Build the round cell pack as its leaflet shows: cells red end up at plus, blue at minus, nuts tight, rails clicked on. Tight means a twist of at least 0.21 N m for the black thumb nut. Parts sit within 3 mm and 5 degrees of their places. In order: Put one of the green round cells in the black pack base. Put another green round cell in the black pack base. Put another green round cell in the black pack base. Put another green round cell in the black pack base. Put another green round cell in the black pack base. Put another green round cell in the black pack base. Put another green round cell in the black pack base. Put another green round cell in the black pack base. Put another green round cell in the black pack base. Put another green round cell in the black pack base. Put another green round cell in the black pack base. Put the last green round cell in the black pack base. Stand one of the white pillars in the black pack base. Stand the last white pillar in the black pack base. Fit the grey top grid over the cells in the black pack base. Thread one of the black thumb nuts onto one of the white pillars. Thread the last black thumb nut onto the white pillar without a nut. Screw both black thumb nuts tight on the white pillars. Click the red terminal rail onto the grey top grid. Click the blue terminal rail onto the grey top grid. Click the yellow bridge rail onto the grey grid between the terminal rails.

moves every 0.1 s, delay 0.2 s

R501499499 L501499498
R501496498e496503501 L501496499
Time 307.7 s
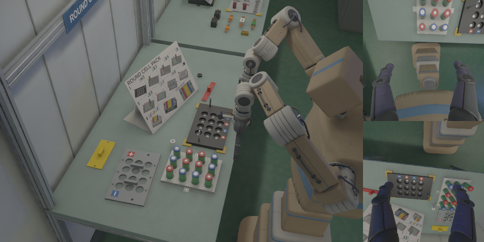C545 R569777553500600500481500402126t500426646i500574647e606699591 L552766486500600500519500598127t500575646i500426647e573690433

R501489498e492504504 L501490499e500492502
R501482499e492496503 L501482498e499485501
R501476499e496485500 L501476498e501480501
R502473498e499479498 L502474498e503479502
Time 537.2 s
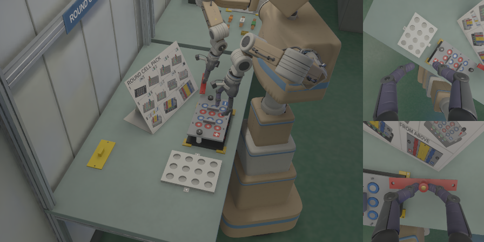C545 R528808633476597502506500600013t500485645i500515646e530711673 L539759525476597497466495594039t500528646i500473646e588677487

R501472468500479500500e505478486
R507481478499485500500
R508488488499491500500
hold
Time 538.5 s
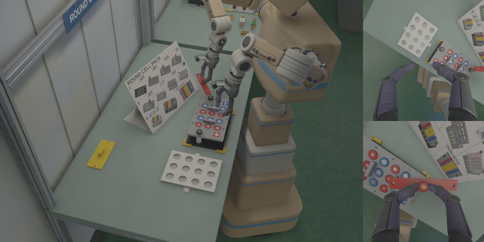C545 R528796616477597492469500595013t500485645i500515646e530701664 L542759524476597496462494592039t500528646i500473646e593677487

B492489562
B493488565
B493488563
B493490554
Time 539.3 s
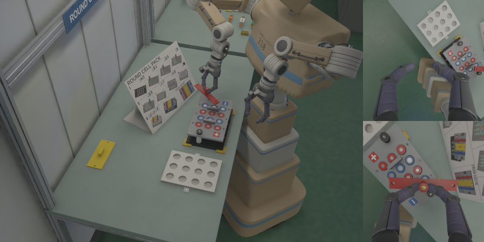C545 R531796598480597486442500581013t500485645i500515646e519701644 L572759514478597489437494577039t500528646i500473646e632677494

hold
hold
hold
R498503490500494500500
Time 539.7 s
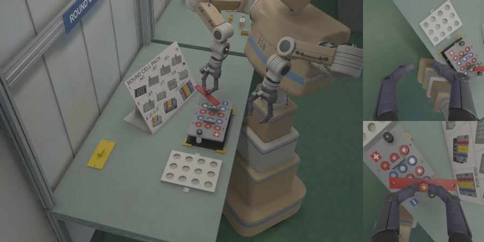C545 R531796597481597486441500581013t500485645i500515646e519701644 L573759514478597489436494577039t500528646i500473646e632677494

R495509476500487500500
R493514462500479500500
R493519452499473500500
R497521448499470501500
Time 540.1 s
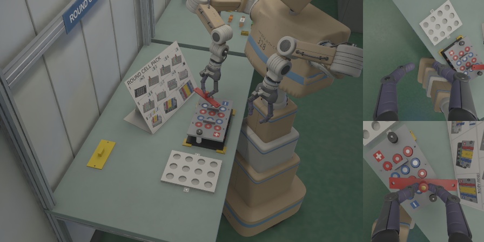C545 R530800587484597483428500569013t500485645i500515646e520705640 L573759514478597489436495577039t500528646i500473646e632677494

R502520452499470501500
R508515465498476501500
R512511478498482501500
R509505491499491500500
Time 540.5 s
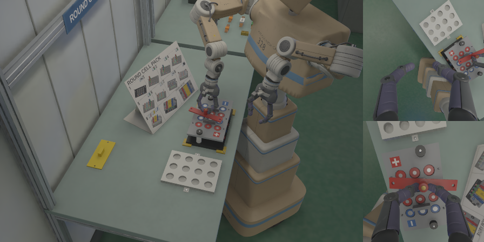C545 R529808568491597479407500538013t500485645i500515646e526713628 L573759514478597489436494577039t500528646i500473646e632677494

R504500499499497500500
hold
R500498501
hold
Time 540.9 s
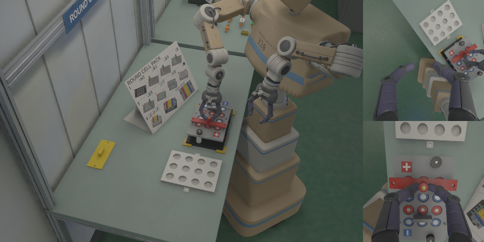C545 R532811564493597477404500526013t500485645i500515646e527714627 L573759514478597489436494577039t500528646i500473646e632677494

hold
R500500502499500500500
R499502503498501499500
R499503503
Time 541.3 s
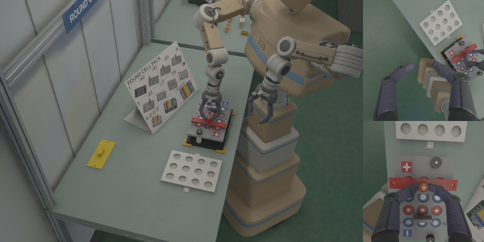C545 R532811564493597476404500526013t500485645i500515646e527715627 L573759514478597489436494577039t500528646i500473646e632677494

R500504502
R501504501
R501504501
R501503501
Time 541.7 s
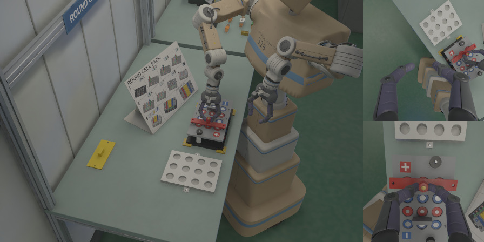C545 R532813564494597475404501527013t500485645i500515646e526716627 L573759514478597489436494577039t500528646i500473646e632677494

R501504502
R500504502
R500504502
R501504501
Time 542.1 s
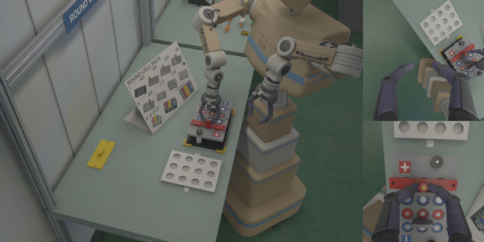C545 R532815564494597475404501527013t500485645i500515646e526718627 L573759514478597489436494577039t500528646i500473646e632677494

R501504501
R501504501
R500498501
hold
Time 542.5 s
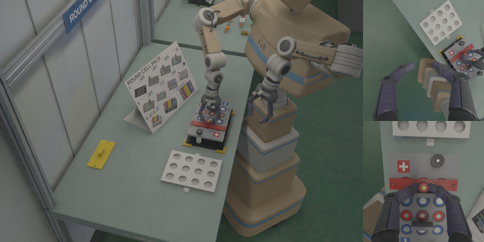C545 R532817564494597475404501527013t500485645i500515646e527719627 L573759514478597489436494577039t500528646i500473646e632677494

hold
hold
hold
hold
R501497500
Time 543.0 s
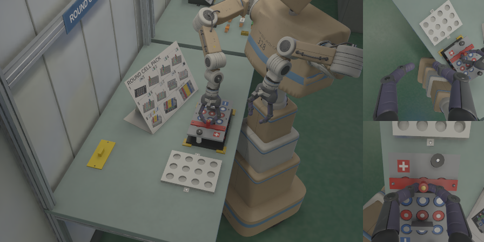C545 R532817565494597475404501527013t500485645i500515646e526719627 L573759514478597489436494577039t500528646i500473646e632677494

R501496500
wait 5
Rt500511496i500484494
R501495500t500499500i500499500
R501490502t500498500i500502500
R501483504t500496500i500504500
R499471512500502500500t500494500i500506499
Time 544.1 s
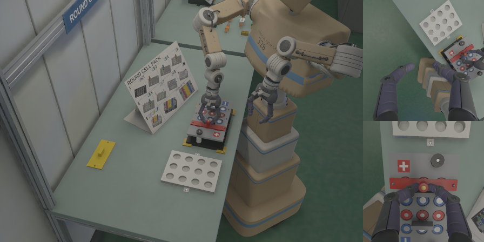C545 R532816564494597475404501527017t500483646i500517647e526718627 L573759514478597489436494577039t500528646i500473646e632677494

R495461522499506499500t500494500i500506499
R485463535497515498500i500504500
R476469545496523498500
R471471550495527499500
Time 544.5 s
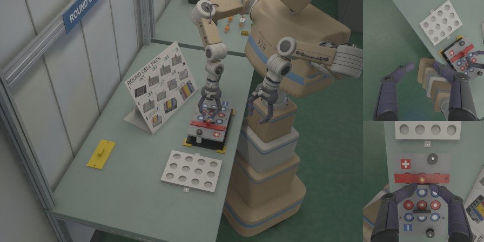C545 R529801573492596473407503538029t500477646i500523646e521708637 L573759514478597489436494577039t500528646i500473646e632677494

R471472549495528499500
R471472549495528499500
R471473550495528500500
R471473549495527501500e501484547
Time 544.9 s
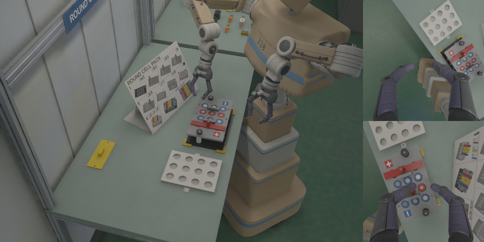C545 R518791591483594471426508567030t500476646i500523646e514701661 L573759514478597489436494577039t500528646i500473646e632677494

R471473549496527502500
R471473549496527502500
R471473550496528502500
R472474549497528502500
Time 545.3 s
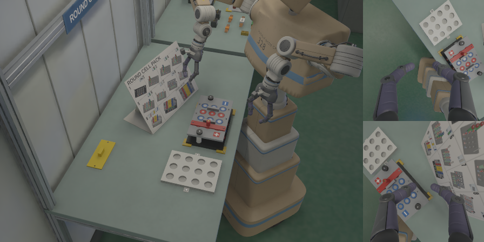C545 R503778614468591473463514592030t500476646i500523646e515695682 L573759514478597489436494577039t500528646i500473646e632677494

R472476550499528502500e514484528
R471478552499529501500e516484525
R473480551499528500500e515488522
R473484554500528497500e513493520
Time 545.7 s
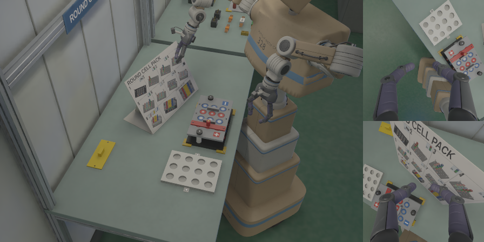C545 R490768636457589485503518598030t500476646i500523646e521690697 L573759514478597489436494577039t500528646i500473646e632677494

R474490556500529494500e509500517
R477500557499530492500e504507515
R482512555499530490500
R487524553498532489500
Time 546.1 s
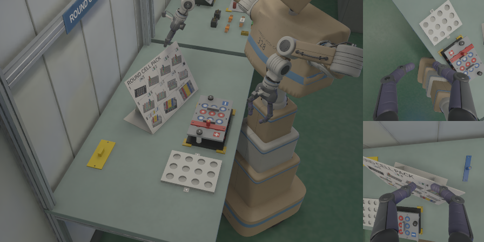C545 R478764660462593500544518588030t500476646i500523646e526690707 L573759514478597489436494577039t500528646i500473646e632677494

R491535549497533490500
R494542545497533492500
R497546542497534493500
R500548538496533494500
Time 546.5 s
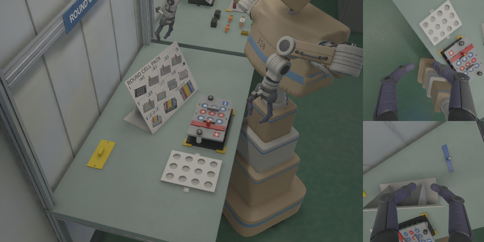C545 R474779681480598510582511556030t500476646i500523646e524699710 L573759514478597489436495577039t500528646i500473646e632677494

R501549535495531495500
R501550535495531496500
R502551535495531497500e497535504
R502550534494530498500e499537502
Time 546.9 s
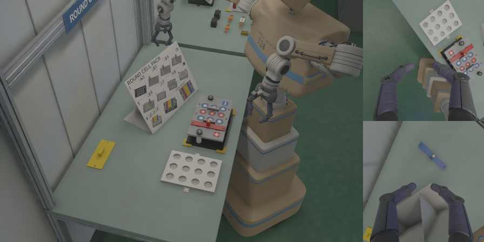C545 R473801697495599509599504510030t500476646i500523646e522710712 L573759514478597489436495577039t500528646i500473646e632677494

R502547533494529499500e499533500
R502536526495522500500
R502524517496515500500
R502511508498508501500
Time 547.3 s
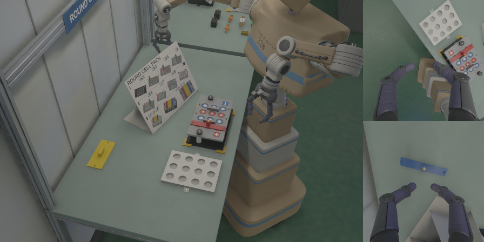C545 R474821710500600501595500470030t500476646i500523646e522724712 L573759514478597489436495577039t500528646i500473646e632677494

hold
hold
hold
hold
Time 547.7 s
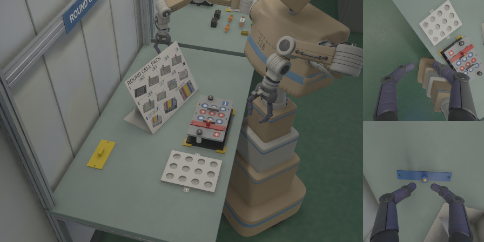C545 R474824713500600499593500463030t500476646i500523646e522726713 L573759514478597489436495577039t500528646i500473646e632677494

hold
R502498499
hold
R502498499
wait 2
R504504500
R505511501501501499500
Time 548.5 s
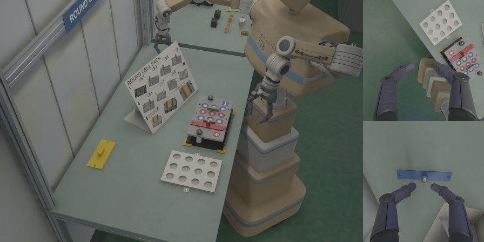C545 R474825712500600500593500463030t500476646i500523646e522726713 L573759514478597489436495577039t500528646i500473646e632677494

R504517501
R502519500
R502515500
R502510499
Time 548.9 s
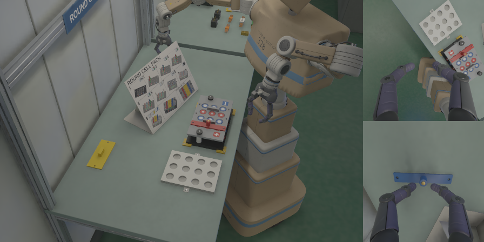C545 R475832713501600500593499462030t500476646i500523646e521731710 L573759514478597489436495577039t500528646i500473646e632677494

R502504499500500501500
hold
R501498500
hold
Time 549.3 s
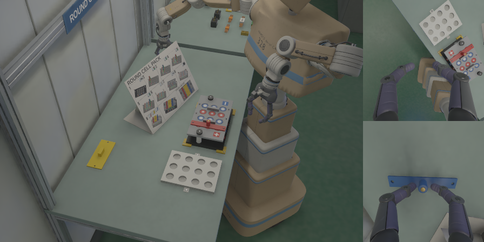C545 R475835713501600500593500463030t500476646i500523646e521733709 L573759514478597489436495577039t500528646i500473646e632677494

hold
Rt500504500i500495500
hold
Rt500504500i500495500
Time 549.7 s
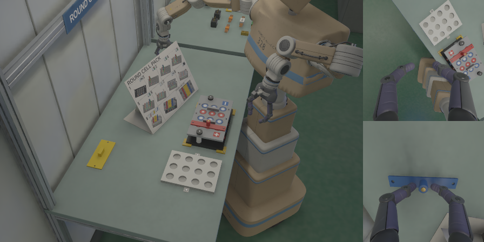C545 R475835713500600500593500463029t500477646i500523646e521733709 L573759514478597489436495577039t500528646i500473646e632677494

Rt500504500i500495500
Rt500504500i500495500
Rt500504500i500495500
Rt500501500i500499499
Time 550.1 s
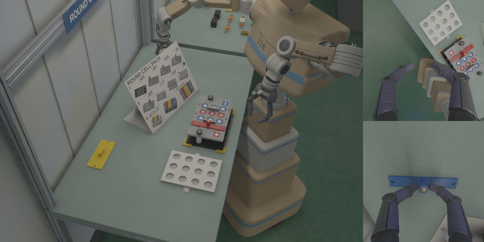C545 R475835713500600500593500463017t500482646i500516647e521733709 L573759514478597489436495577039t500528646i500473646e632677494

Rt500507497i500487495
Rt500515493i500476488
Rt500520490i500470484
R502496499
R503485499t500520491i500471485
R506474498
R524470491501498501500t500514494i500478490
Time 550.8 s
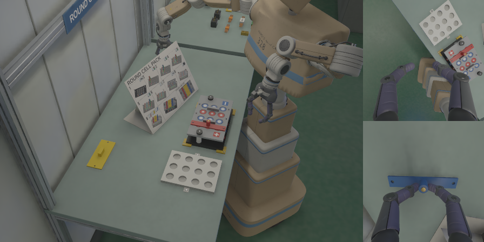C545 R475833713500600500593500463014t500484645i500514646e521731711 L573759514478597489436495577039t500528646i500473646e632677494

R542470482501496501500t500515494i500476489
R551472476500496498500t500517493i500473487
R552477474500497493500t500519491i500471485
R553481471499498490500t500520491
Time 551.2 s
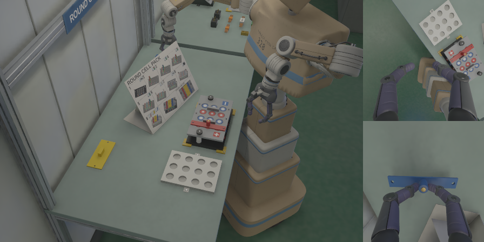C545 R489821706499600501594501467014t500484645i500514646e532723725 L573759514478597489436495577039t500528646i500473646e632677494

R552483470498499489500
R553484470498499489500
R554484468498499488500
R551485464498500488500
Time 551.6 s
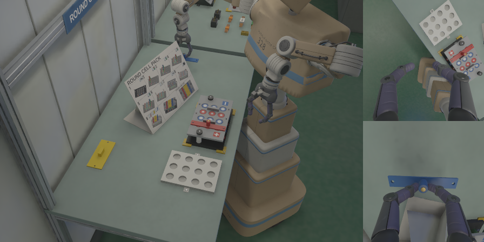C545 R509814695510599500594490469013t500484645i500514646e536722729 L573759514478597489436495577039t500528646i500473646e632677494

R547487460498500490500
R542489454499500492500
R537491449499499494500e470494468
R531494443499499497500
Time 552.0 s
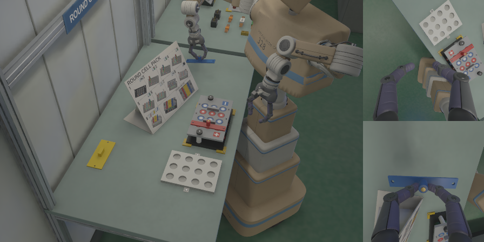C545 R532808677524597499592477470013t500484645i500514646e531722724 L573759514478597489436495577039t500528646i500473646e632677494

R524496440499499500500
R516498439500500502500
R510500438500500504500
R507502436500499506500e479497422
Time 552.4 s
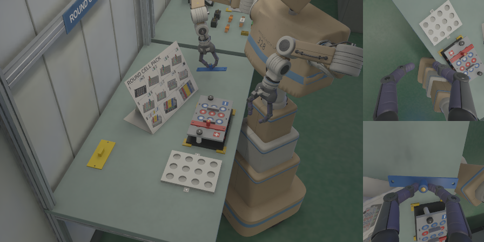C545 R541807652523597499593477471013t500484645i500514646e516720701 L573759514478597489436495577039t500528646i500473646e632677494

R503503436500499507500e488495422
R501503437499499508500e498496427
R501503437499499508500e507493428
R501503440500499508500e514490431
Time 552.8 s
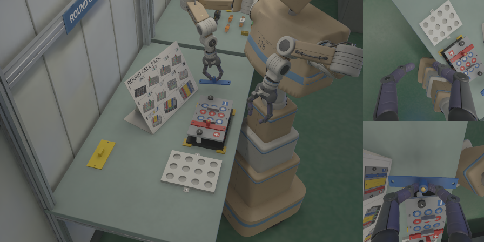C545 R542809624513599500595487473013t500484645i500514646e510719668 L573759514478597489436495577039t500528646i500473646e632677494

R500503443500499508500e519494438
R500501456499500507500
R500500470499500505500
R500500487
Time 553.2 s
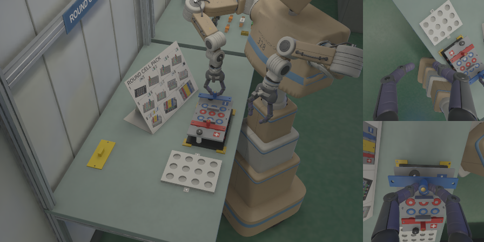C545 R542810600503600501596498474013t500484645i500514646e517716642 L573759514478597489436494577039t500528646i500473646e632677494

R500500497
hold
hold
hold
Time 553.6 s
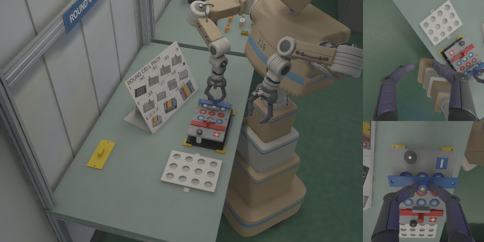C545 R541811596501600501596499474013t500484645i500514646e519717638 L573759514478597489436495577039t500528646i500473646e632677494

hold
R500499503
hold
R500499503
hold
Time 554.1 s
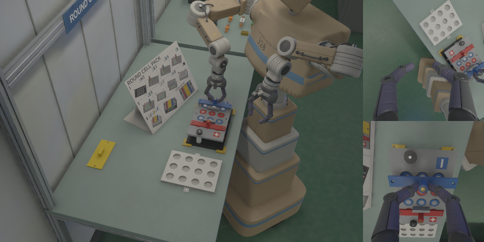C545 R541811597501600501596499474013t500484645i500514646e519717638 L573759514478597489436494577039t500528646i500473646e632677494

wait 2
R500499501
R499500500499500501500
R499502500
R500503501
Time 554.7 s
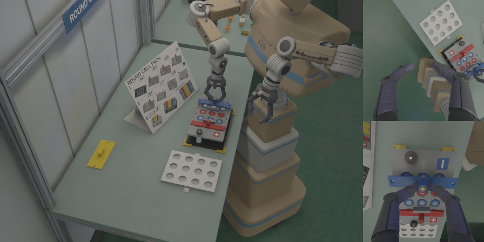C545 R541811597500600500596500474013t500484645i500514646e519717639 L573759514478597489436494577039t500528646i500473646e632677494

R501504501
R501504501
R500504502
R500504502
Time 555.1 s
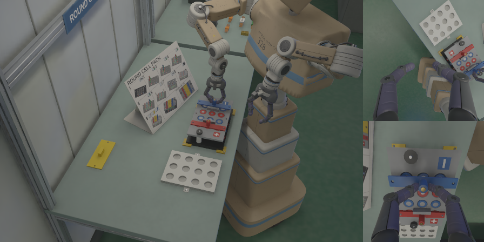C545 R541813596500600500596500474013t500484645i500514646e519719638 L573759514478597489436494577039t500528646i500473646e632677494

R501504501
R501504501
R501504501
R500504501
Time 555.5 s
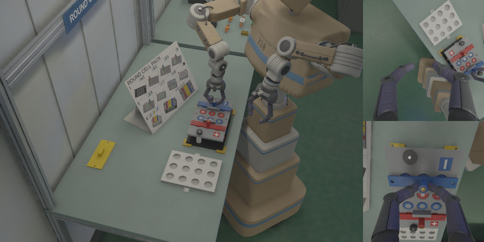C545 R541816597500600500596500474013t500484645i500514646e519720638 L573759514478597489436494577039t500528646i500473646e632677494

R500504501
R500506501
R500498501
hold
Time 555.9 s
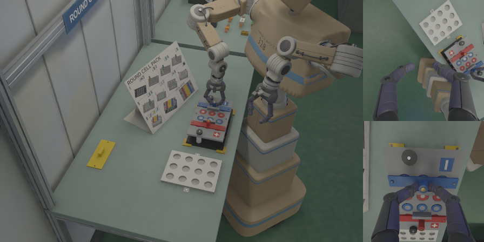C545 R541817597500600500596500474013t500484645i500514645e519721638 L573759514478597489436494577039t500528646i500473646e632677494

hold
hold
hold
hold
R500498500
